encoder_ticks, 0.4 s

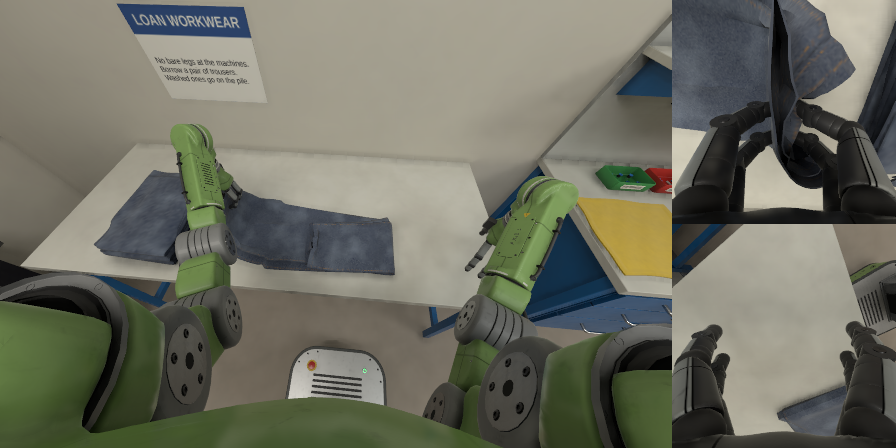R joints 30 -13 85 39 124 143 -56, 457 -410 119, 0 0 -100, -86 51 0, 126, tips 19 -74 146, 18 74 146, -18 75 146, -18 -74 146. L joints 24 30 36 44 124 143 10, 583 424 119, 0 -1 -100, 0 100 -1, 6, tips 19 14 145, 18 -8 143, -18 -10 144, -18 11 144. Torso joints 695. Base. Camera 106 7 730, 56 5 -82, 9 -100 0
2384,1895,3012,2496,3454,3677,1416,126,19,-74,146,18,74,146,-18,75,146,-18,-74,146,2326,2386,2462,2552,3459,3677,2157,6,19,14,145,18,-8,143,-18,-10,144,-18,11,144,695,0,0,2048

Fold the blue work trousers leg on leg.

2384,1895,3012,2496,3455,3677,1416,126,19,-73,146,18,74,146,-18,74,146,-18,-74,146,2293,2352,2562,2525,3382,3773,2112,0,19,-7,134,18,19,128,-18,20,127,-18,-18,127,695,0,0,2048
